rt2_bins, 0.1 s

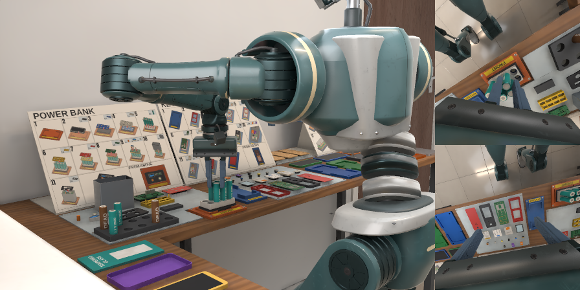R 347 -140 217, 0 0 -100, 0 100 0, 110. L 340 138 79, 0 0 -100, 71 70 0, 22. Base. Camera -625 949 402, 75 -64 -17, -65 -76 -2

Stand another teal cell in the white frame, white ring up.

0 128 128 128 128 128 128 0 130 137 133 128 128 126 204 128 128 128
